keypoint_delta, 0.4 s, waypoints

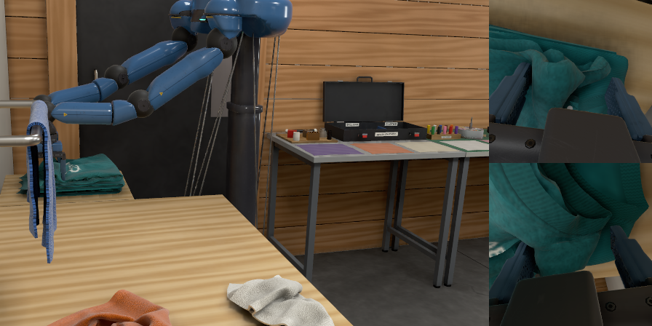R -720 519 2028, 1 100 0, -93 1 -36, 85. L -650 518 1849, 0 100 0, -93 0 -37, 86. Base. Camera 1384, 1 23 97, 100 -4 0

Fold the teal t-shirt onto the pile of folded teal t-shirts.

R497503498502501502493498499 L495504498498499500498501500 B500500500
